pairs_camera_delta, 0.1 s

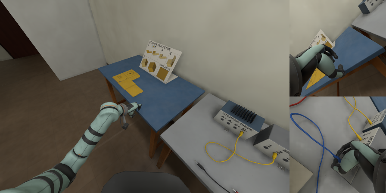R 702 375 383, 29 88 38, -56 -17 81, 2, tips 16 28 90, 17 47 91, 5 38 52. L -48 95 601, 20 51 84, -62 72 -30, 14, tips 14 -21 90, 15 -58 91, 5 -37 62. Base. Camera 599, 0 -70 -71

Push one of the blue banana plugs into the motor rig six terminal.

R: position x=+2 y=+12 z=+14 rotation rx=+0.2 ry=+0.2 rz=-0.1 grip=-2 thumb thumb_x=+1 thumb_y=+8 thumb_z=-4 index index_x=+1 index_y=-8 index_z=-5 middle middle_x=+0 middle_y=+0 middle_z=+0 | L: position x=+0 y=+0 z=+0 grip=+1 thumb thumb_x=+0 thumb_y=+0 thumb_z=+0 index index_x=+0 index_y=+0 index_z=+0 middle middle_x=+0 middle_y=+0 middle_z=-1 | base forward=+0 left=+0 turn_left=+0.0
